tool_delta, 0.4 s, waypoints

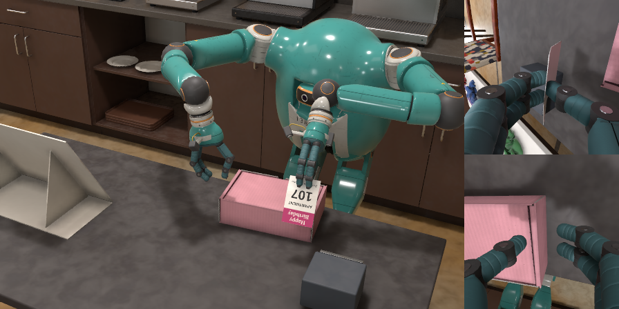R -34 777 1316, 22 97 -7, -92 23 32, 32, tips 0 -25 145, 12 24 147, -12 24 147. L 183 719 1182, -26 70 -66, 26 71 65, 0, tips 0 11 144, 12 -1 146, -12 -2 146. Base. Camera 910, 1 48 88, 100 -1 0

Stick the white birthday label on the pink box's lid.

R500500500500500500499t500500500i500500500m500500500 L600602423526497497500t500489495i500509496m500508496 B500500500
